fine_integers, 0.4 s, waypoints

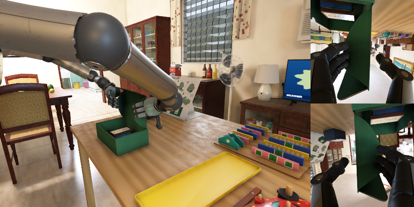R 620 -108 176, 5 93 -37, -100 5 1, 58, tips 0 -39 145, 23 37 147, 0 37 146, -23 37 147. L 611 111 178, 11 -92 -38, 99 11 0, 58, tips 0 39 145, 23 -37 147, 0 -36 146, -23 -38 147. Base. Camera 214 -800 411, 54 80 -25, 82 -57 -4
61993,-10809,17569,-14325,15205,9783,5774,0,-3868,14460,2303,3692,14656,0,3677,14641,-2303,3709,14662,61070,11069,17820,13908,15567,-9270,5753,0,3880,14493,2303,-3662,14670,0,-3643,14627,-2303,-3801,14671,0,0,0

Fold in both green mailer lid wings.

61928,-10702,17582,-14302,15241,9745,5801,0,-3908,14452,2303,3687,14657,0,3719,14642,-2303,3737,14684,61018,10970,17850,13885,15608,-9220,5780,0,3905,14479,2303,-3670,14675,0,-3665,14630,-2303,-3736,14624,11,-7,3
